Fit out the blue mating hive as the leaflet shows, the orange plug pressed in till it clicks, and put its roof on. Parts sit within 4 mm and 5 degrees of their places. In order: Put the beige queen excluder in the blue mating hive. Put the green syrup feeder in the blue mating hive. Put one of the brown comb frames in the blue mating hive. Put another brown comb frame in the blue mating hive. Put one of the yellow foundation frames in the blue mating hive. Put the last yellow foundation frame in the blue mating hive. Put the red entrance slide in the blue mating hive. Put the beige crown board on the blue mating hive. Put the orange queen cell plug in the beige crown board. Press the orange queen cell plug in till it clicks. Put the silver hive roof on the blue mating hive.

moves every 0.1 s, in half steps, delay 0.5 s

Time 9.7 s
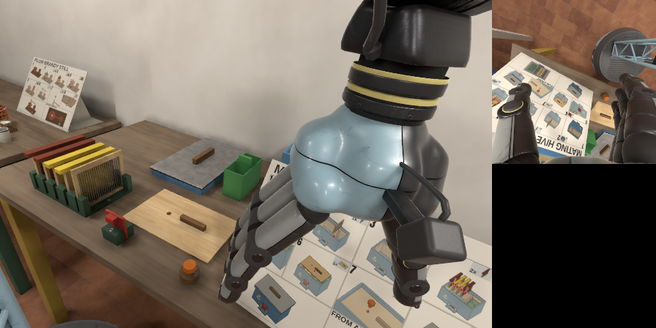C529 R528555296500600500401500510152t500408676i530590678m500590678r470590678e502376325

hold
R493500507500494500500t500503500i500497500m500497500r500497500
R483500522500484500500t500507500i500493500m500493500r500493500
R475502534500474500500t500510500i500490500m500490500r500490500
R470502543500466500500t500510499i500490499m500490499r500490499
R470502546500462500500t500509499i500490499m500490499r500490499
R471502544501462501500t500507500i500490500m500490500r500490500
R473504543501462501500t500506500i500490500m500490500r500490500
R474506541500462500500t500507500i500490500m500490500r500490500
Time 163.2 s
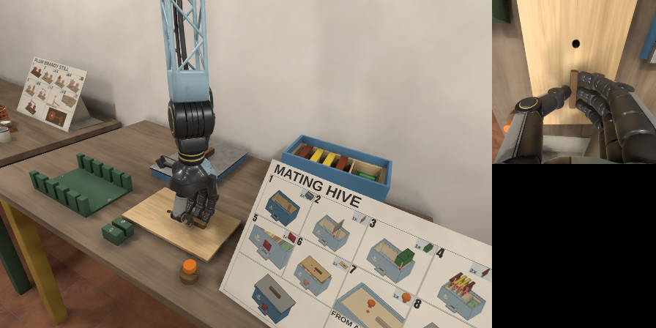C529 R481614388503600505546494589008t500483675i530514678m500514678r470514678e459431391

R544450523e579470402
R557442526e575474398
R573436530e573478391
R582438528e568490394
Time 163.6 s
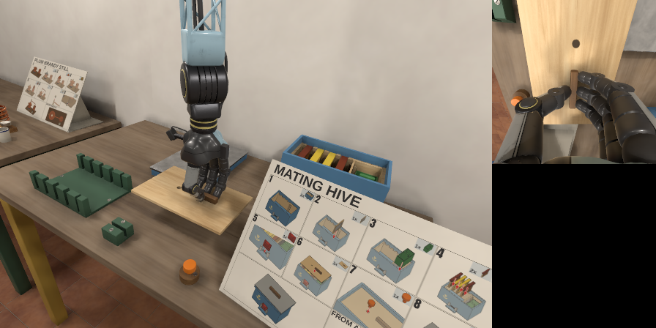C529 R489596393503600505546494588008t500483675i530514678m500514678r470514678e474414376

R591442525
R595448520501502501500
R599452516
R601458510e536520433
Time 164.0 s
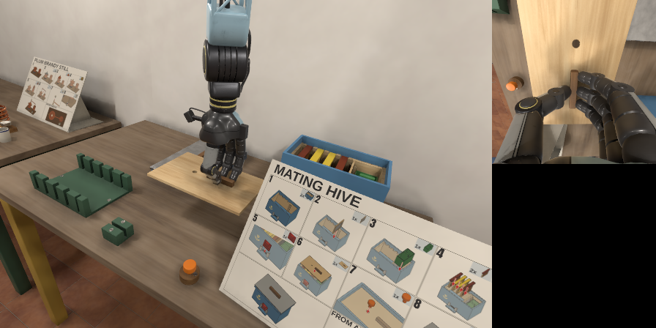C529 R500585398504600504546495588008t500483675i530514678m500514678r470514678e489408356

R604464504
R606472495
R608478490
R608484484501502499500e524542455
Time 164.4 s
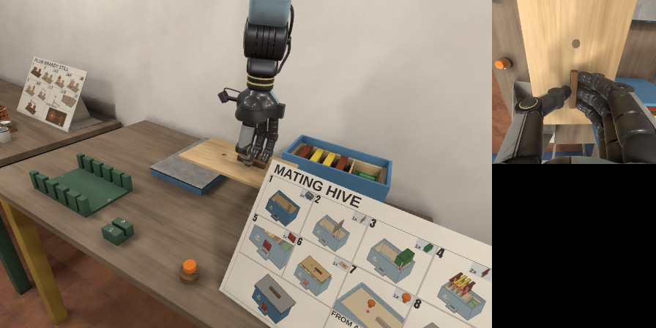C529 R523573403503600504547495588008t500483675i530514678m500514678r470514678e499408339

R606490480e522548463
R607498473e518552471
R601504474
R584510481
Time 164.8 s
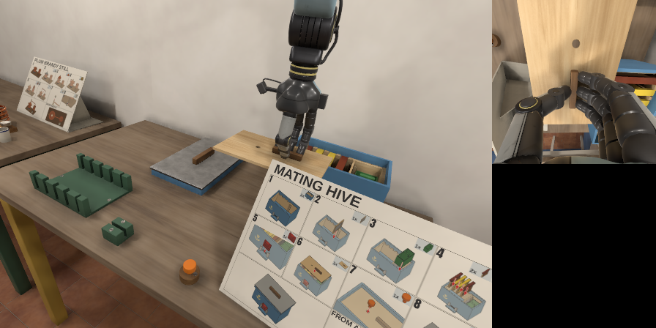C529 R543568402503600504547495588008t500483675i530515678m500514678r470514678e505414328

R562512488
R532508494
hold
hold
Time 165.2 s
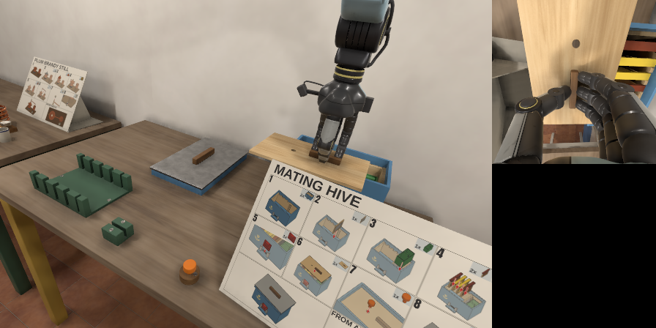C529 R568567396503600504548495588008t500483675i530515678m500514678r470514678e509426321

hold
hold
B502500500
B511500500
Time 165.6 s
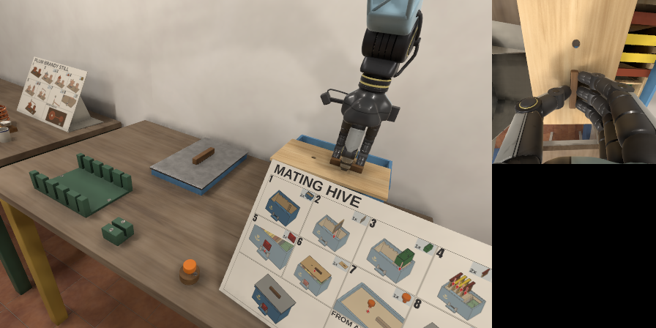C529 R574569395503600505548494588008t500483675i530515678m500514678r470514678e510433321

B526500500
B541500500
B550500501
B552500501
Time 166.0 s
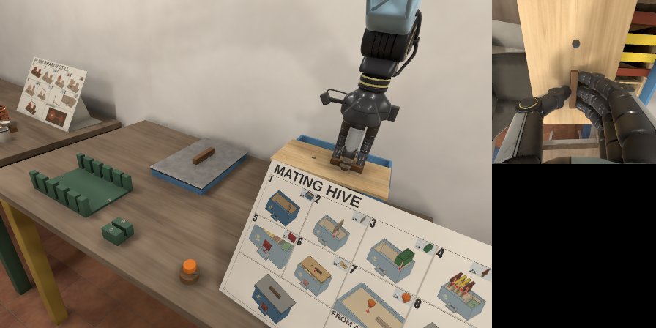C529 R574569395503600505548494588008t500483675i530515678m500514678r470514678e510432322

B546500500
B535500500
R498496496501500501500 B520500500
hold
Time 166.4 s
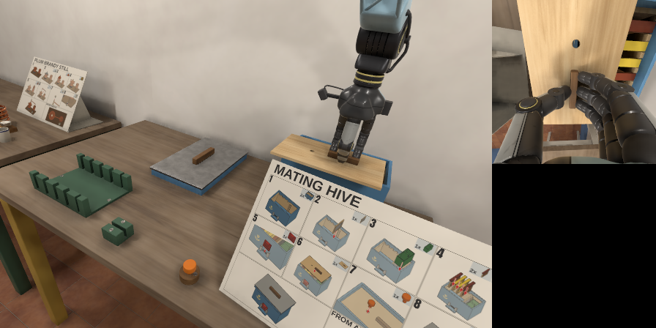C529 R576569414503600505548494588008t500483675i530515678m500514678r470514678e512432337

hold
R500496497
hold
hold
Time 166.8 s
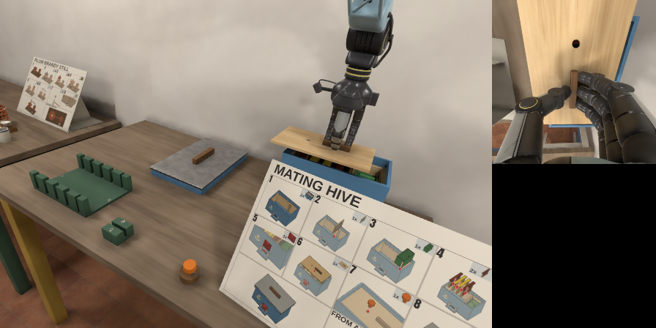C529 R577569427503600504548495588008t500483675i530515678m500514678r470514678e513432352

hold
hold
hold
hold
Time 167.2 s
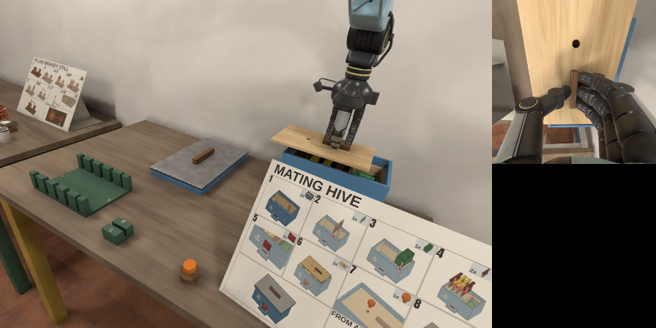C529 R577569426503600505548494588008t500483675i530515678m500514678r470514678e513432352

hold
R524508497499500504500
R551518494495500509500
R556524494496500510500
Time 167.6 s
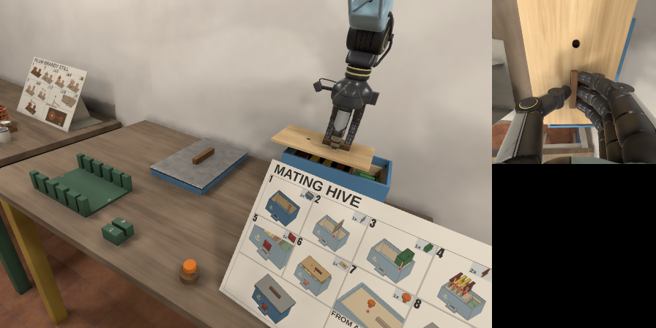C529 R577569426503600505548494588008t500483675i530515678m500514678r470514678e513432352

R545520497496498507500
R529518494
R520516499500500500500
R516510501
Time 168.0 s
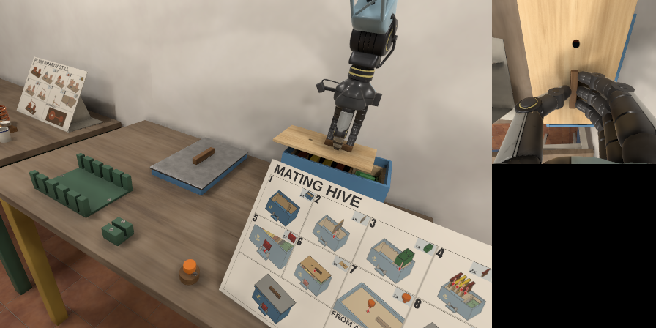C529 R582570425500600503548497588008t500483675i530515678m500514678r470514678e513440354

R513502501
R509498502500500497500
R507500504501500496500
R503506503503500494500
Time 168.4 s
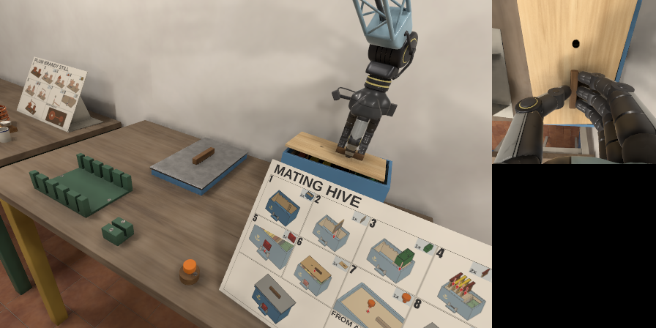C529 R590575425496600502547500588008t500483675i530515678m500514678r470514678e510455360

R500508500505500491500
R499510499504500493500
R497512497504500496500
R496516499
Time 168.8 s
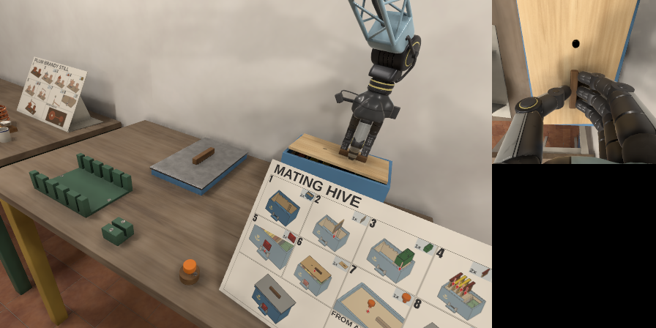C529 R592576425497600502547499588008t500483675i530514678m500514678r470513678e509458362

R496516499
R497516500
R499516499
hold
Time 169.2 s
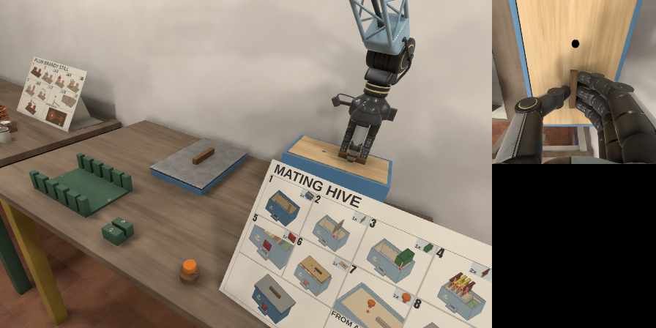C529 R592578425502600505547495588008t500482675i530514678m500513678r470513678e511454358

R500502500
R500502500
hold
R500504500t500520491i500490496m500489495r500489495
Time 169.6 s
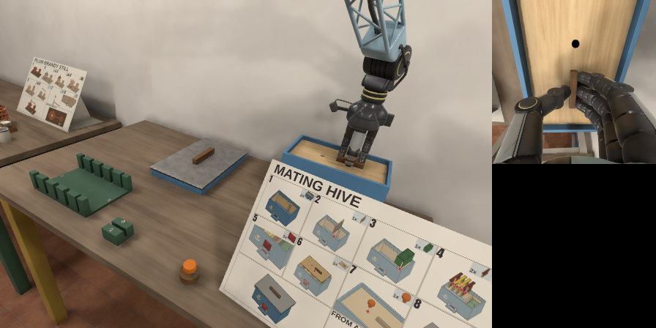C529 R591582425502600505547494588008t500482675i530514678m500513678r470513678e510457358

Rt500507498i500497499m500496499r500496499
Rt500499500i500501500m500501500r500501500
hold
R500504500t500499500m500501500r500501500
Rt500499500i500501500
Rt500497500i500503500m500503500r500503500
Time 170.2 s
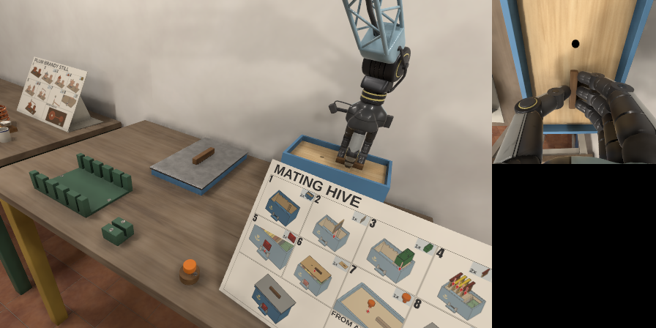C529 R591582425502600505547494588009t500482675i530515678m500514678r470514678e510457359

Rt500492501i500509500m500508500r500508500
Rt500486501i500511500m500511500r500512500
Rt500482501i500511500m500511500r500512500
Rt500482501
Rt500485501i500503500
Rt500489501r500501500
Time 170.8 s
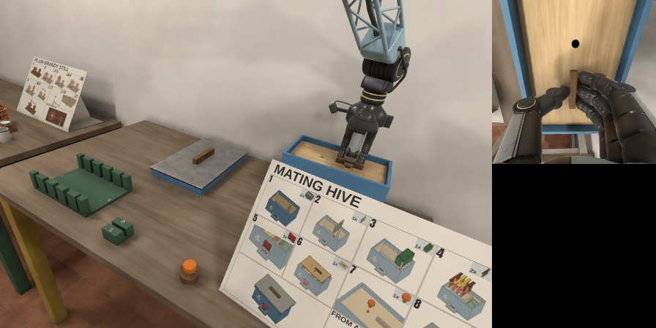C529 R591582425502600505547494588016t500479675i530519678m500518678r470518678e510457359

hold
R499504499t500495501
R499502499500500500500t500497501
R499496499
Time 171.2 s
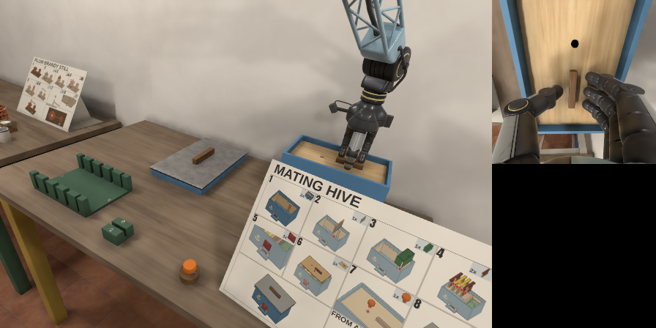C529 R591582425502600505547495588041t500464675i530529678m500529678r470529678e510457359

R499474499t500499502
R496452499t500504501e513452477
R483444501t500508500
R464452508500500500500t500508499
R438464512499500499500
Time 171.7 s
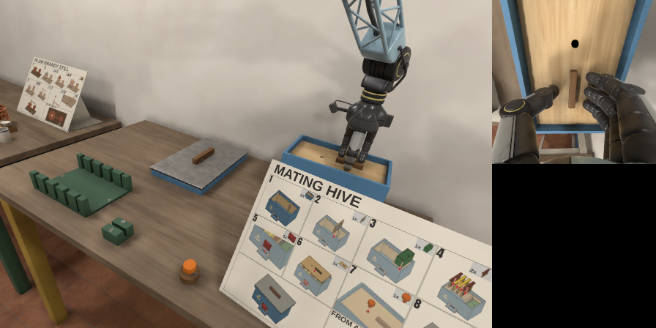C529 R591582425502600505547495588046t500460676i530529678m500529678r470529678e510457359

R414474512499500499500
R398482506499500499500
R391490499499500499500e493418499
R388500494499500499500e488424505
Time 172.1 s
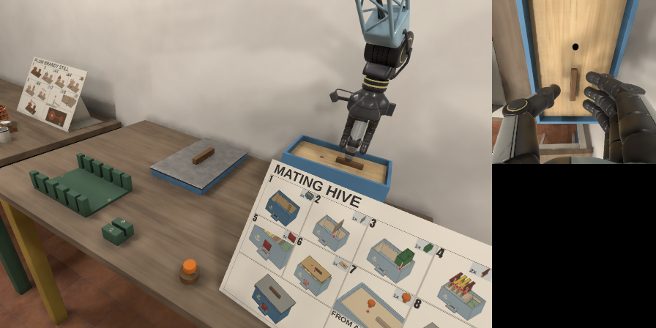C529 R586571426503600505547494588040t500466676i530529678m500529678r470529678e513443354

R387506488499500499500e484432515
R390508479496500499500e479436524
R392512471496500499500e476444530
R396516463
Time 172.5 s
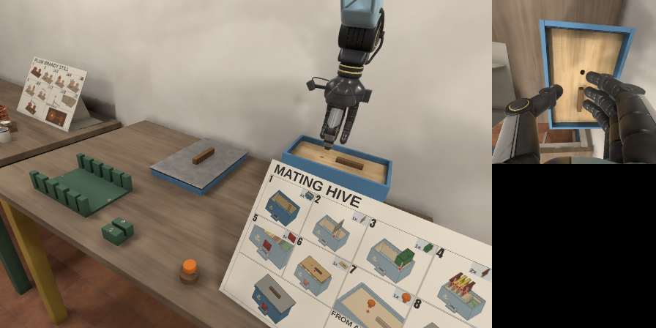C529 R564568427505600504547494588038t500468676i530529678m500529678r470529678e512423353

R398518455499498499500
R403520446497498497500
R409522443496500496500e454460569
R429520450
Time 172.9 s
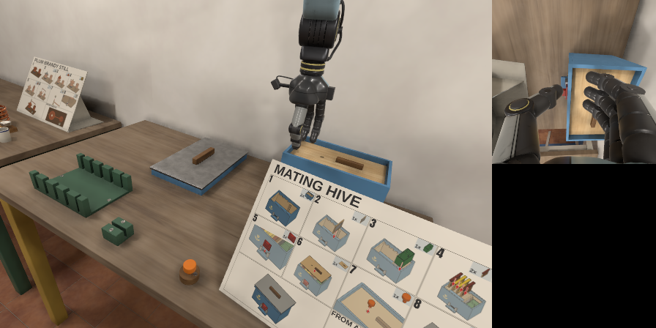C529 R544570422508600502547494588038t500468676i530529678m500529678r470529678e507409358

R454514462
R469510469497500500500
R469512472
R466512472499500499500
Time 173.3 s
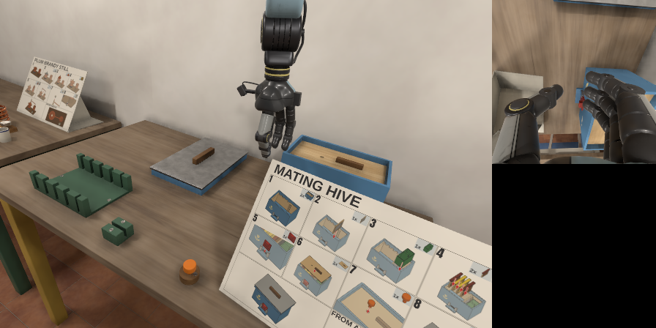C529 R521575410510599501546494588038t500468676i530529678m500529678r470529678e498398371

R467512468
R471510469497498497500
R475510467e433522585
R477510469e448520561
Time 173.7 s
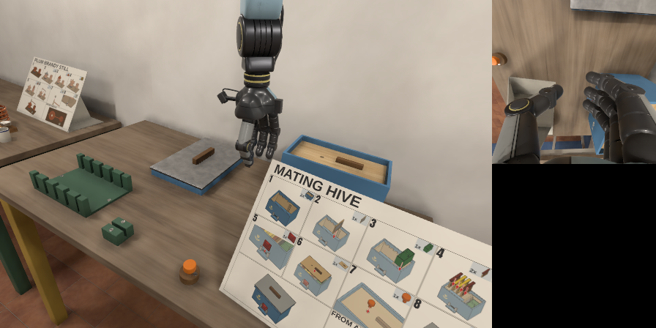C529 R514577403511599501547494588038t500468676i530529678m500529678r470529678e490396383

R477510466e462524546
R468516455497500497500e459530549
R455524436e446550564
R447532415498500496500e439574571
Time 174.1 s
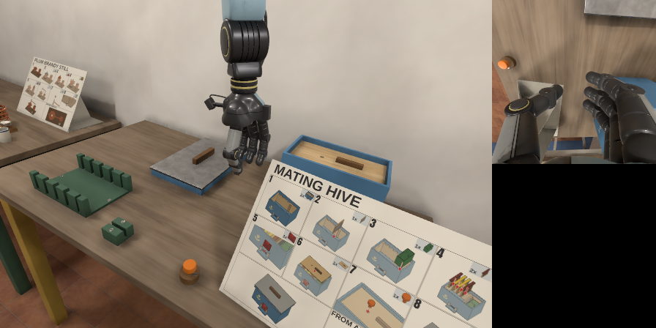C529 R508579397512599500546495589038t500468676i530529678m500529678r470529678e475398403

R449534407497500495500
R456536405497500495500
R461540403498500496500
R462544404498500496500
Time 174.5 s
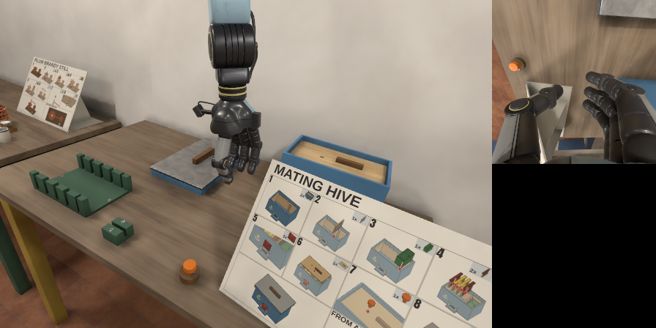C529 R500584385513599499546495589038t500468676i530529678m500529678r470529678e465405414

R462550407e488616516
R467552417497500497500
R471550437
R481536461
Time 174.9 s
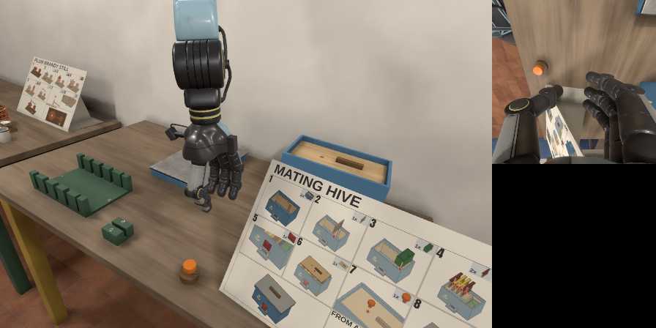C529 R491592364516599498546495589038t500468676i530529678m500529678r470529678e457424424

R490520481
hold
hold
hold
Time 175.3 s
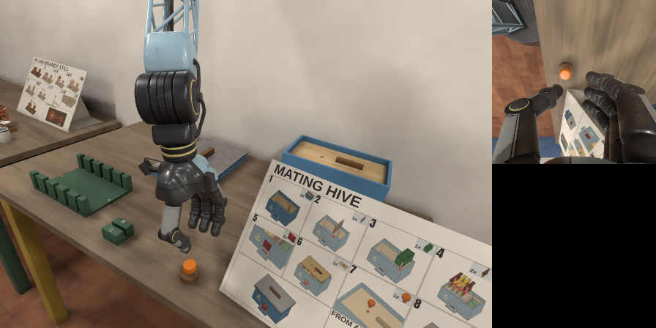C529 R485603348517598497546495589038t500468676i530529678m500529678r470529678e456447426

hold
hold
R500500503
hold
hold
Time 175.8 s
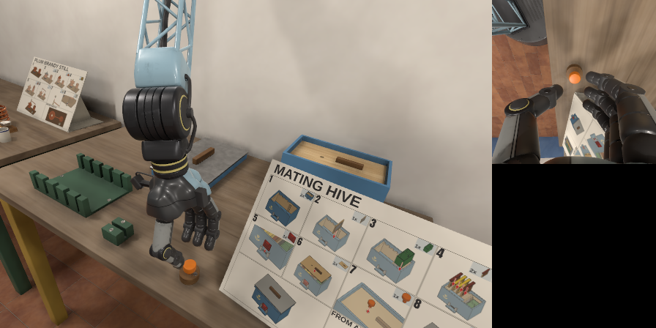C529 R484604347517598496545495589038t500468676i530529678m500529678r470529678e456451426

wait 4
R500520500501498499500
R500538500
R499540501
R499532501
R499528499
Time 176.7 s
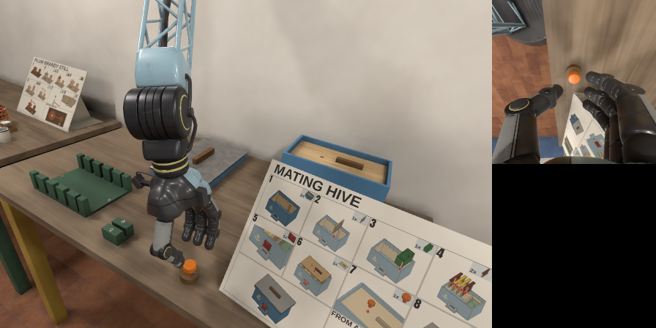C529 R484604348518598497545495589038t500468676i530529678m500529678r470529678e456451426

R500526497499500499500
R501516501
hold
hold
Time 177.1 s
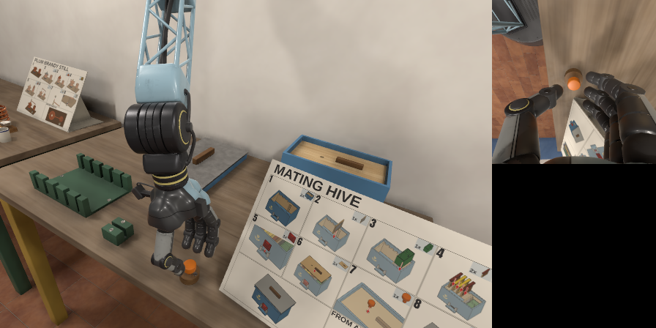C529 R484613348518598497545494589038t500468676i530529678m500529678r470529678e456458425

hold
Rt500510500m500490500
hold
R499500499t500508500m500491500
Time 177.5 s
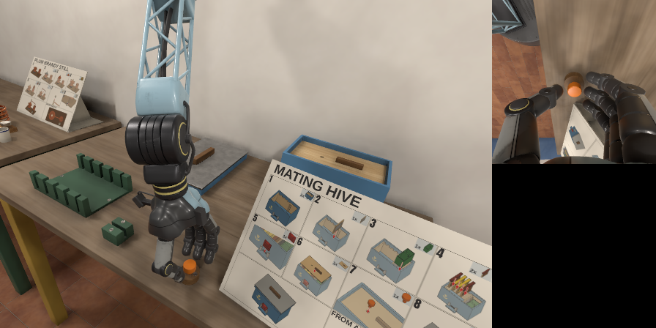C529 R484615348518598497545495589038t500468676i530529678m500529678r470529678e455461425

Rt500505500m500495500
Rt500506500m500491499
Rt500508499m500487497
Rt500509498m500485495
Rt500510497m500484494
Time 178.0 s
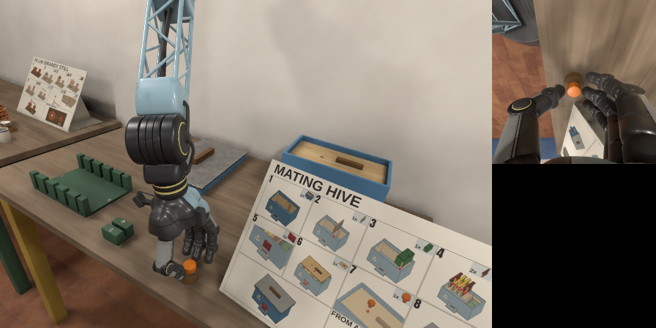C529 R484615348518598497545495589025t500474676i530529678m500523679r470529678e455461425

Rt500510496
Rt500511495
hold
hold
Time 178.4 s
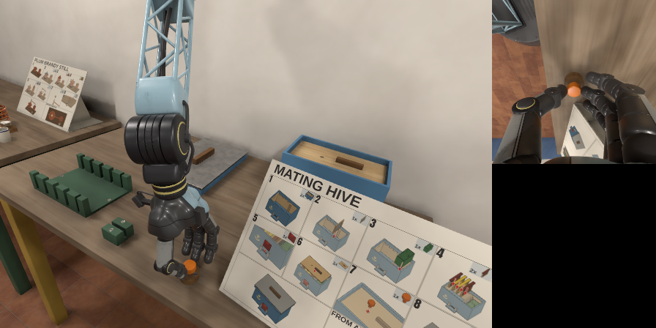C529 R484615348518598497545495589023t500476677i530529678m500522680r470529678e455461425

R500484500
R500466500
R500460500
R501466501
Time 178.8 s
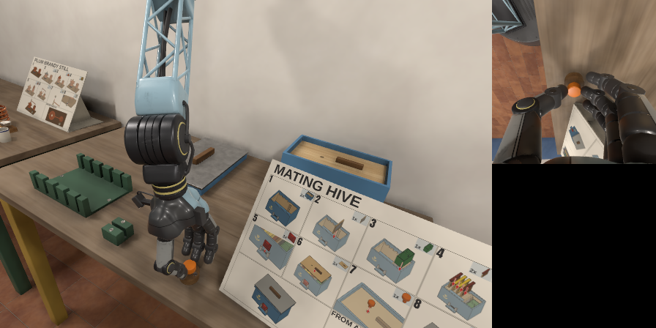C529 R484615348518598497545495589022t500477676i530529678m500523680r470529678e455461425

R501480499
hold
hold
hold
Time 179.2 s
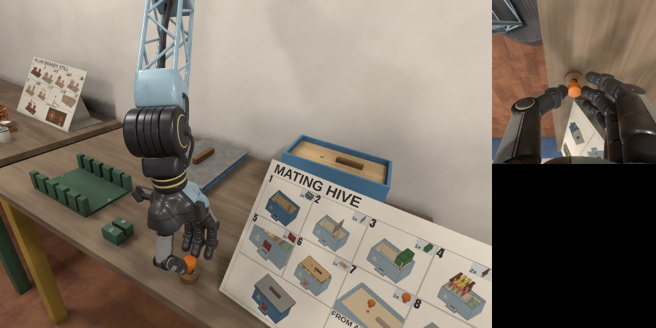C529 R484609348519598497545495589022t500477676i530529678m500523680r470529678e455456426

R511486526
R523472555
R527464581
R525460595
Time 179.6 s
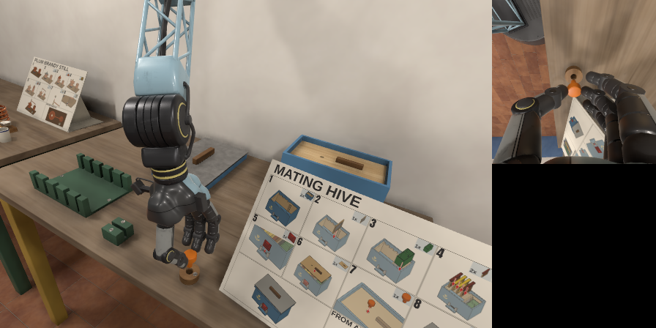C529 R484607348518598497545495589022t500477676i530529678m500523680r470529678e456454426

R524458602500502500500e489402503
R523460601e490410499
R526462601e495416493
R527462602e503418484
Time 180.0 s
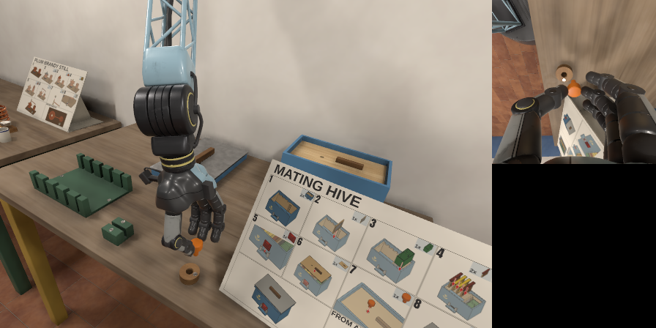C529 R488603358518598497545495589022t500477676i530529678m500523680r470529678e455443427

R534458600e520416472
R540460597e536422460
R546460592e554430446
R553460588501502501500e564436434
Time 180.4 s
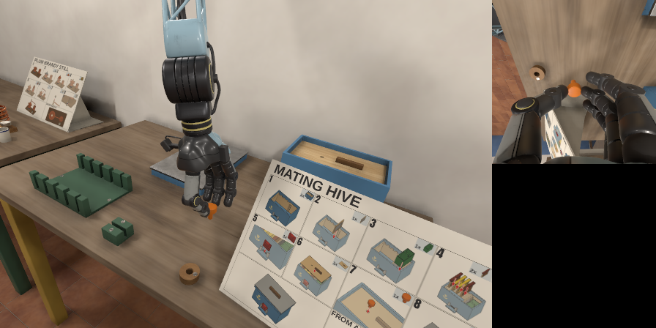C529 R494593382519598496545495589022t500477676i530529678m500523680r470529678e452424427

R564460581
R572460575
R579462568
R586464560
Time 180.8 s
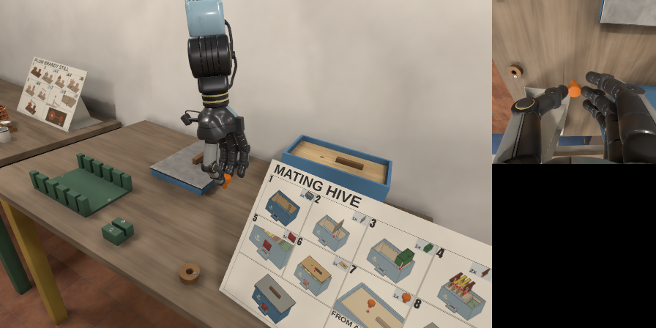C529 R501585400519598496545495589022t500477676i530529678m500523680r470529678e459407420

R592468553e585502407
R597470544501500501500e577514413
R604474534e564524428
R604478528e555532439
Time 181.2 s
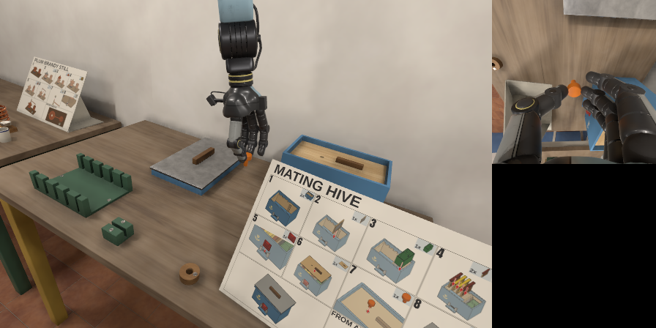C529 R516577417518598496546495588022t500477676i530529678m500523680r470529678e475398403

R605480524e548538446
R607488518501502499500e543550455
R607496515e538558464
R599504516e532566473
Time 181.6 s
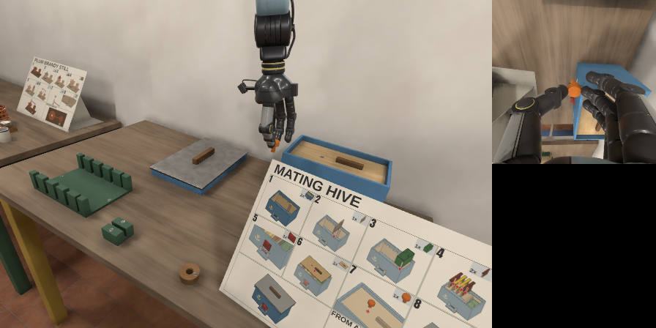C529 R539570427518598496547496588022t500477676i530529678m500523680r470529678e491401386

R580512518e522566487
R559518518e513560498
R529514513501500499500e504536504
R509506505e499510504
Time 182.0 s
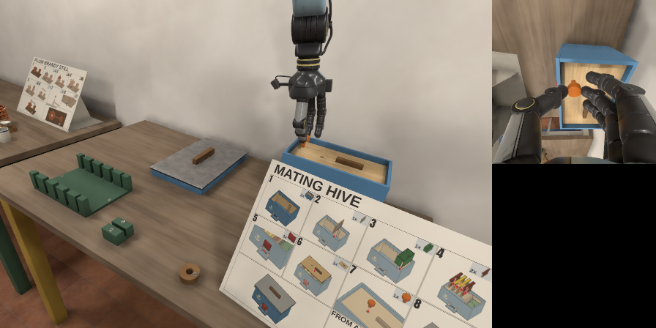C529 R562567431517598495547496588022t500477676i530529678m500523680r470529678e500411376

Re497496503
hold
hold
hold
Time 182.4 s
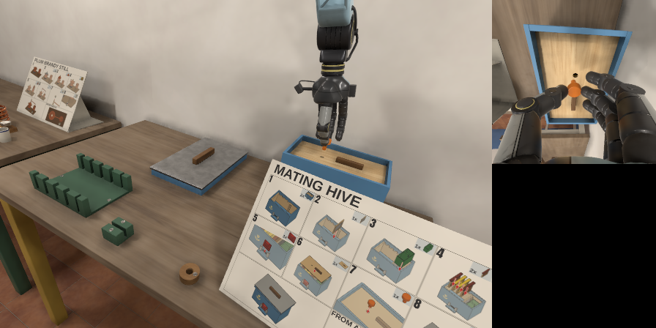C529 R573570434517598496548496588022t500477676i530529678m500523680r470529678e504424374

hold
hold
R500502500503500505500
R501506499508500512500
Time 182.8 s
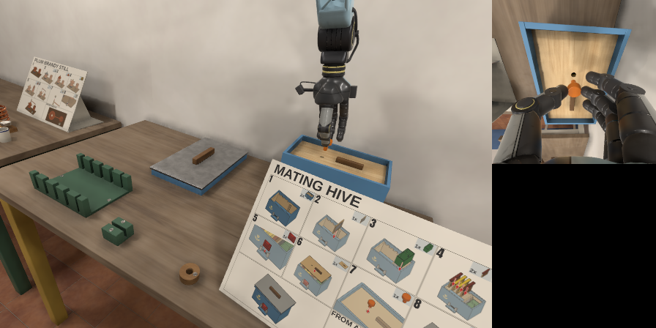C529 R573570434518598496548495588022t500477676i530529678m500523680r470529678e504423374

R507510495512500519500
R508512494517500526500
R508514497519500530500
R508514497520500531500
R510516495520500531500
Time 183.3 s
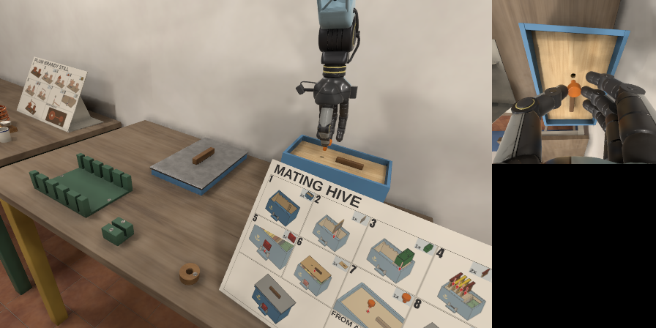C529 R573571434514599498548495588022t500477676i530529678m500523680r470529678e505425371

R510514495520500531500
R507514495517502526500
R505510497514502518500
R505508497508500509500
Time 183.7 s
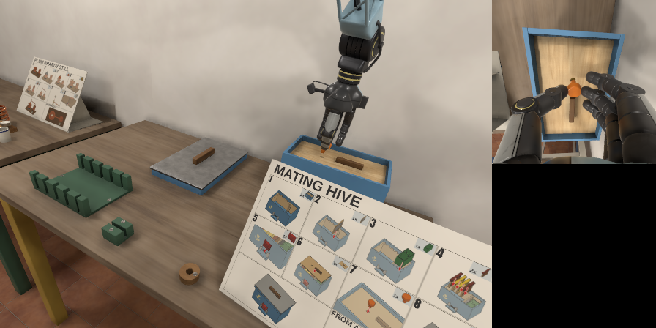C529 R574574434494599510549494587022t500477676i530529678m500523680r470529678e511439359

R508506494
R508506494
R508506494
R501502499495500493500
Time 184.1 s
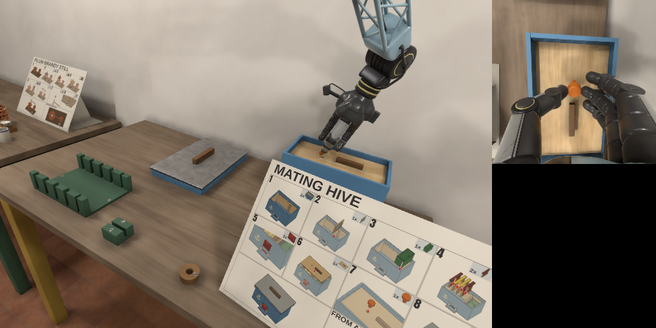C529 R575576433476595522550493586022t500477676i530529678m500523680r470529678e511456355

R495500503492500485500
R492496506489500479500
R489498503487500478500
R489500506487500478500
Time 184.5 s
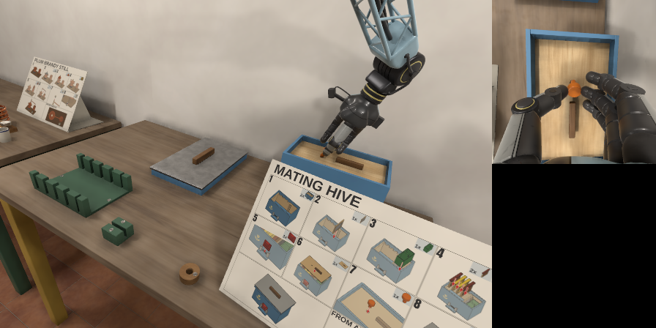C529 R577577432474594523550493586022t500477676i530529678m500523680r470529678e510461356

R489500506489500477500
R486500506487500475500
R488498505486500477500
R488500508487500478500e481456545
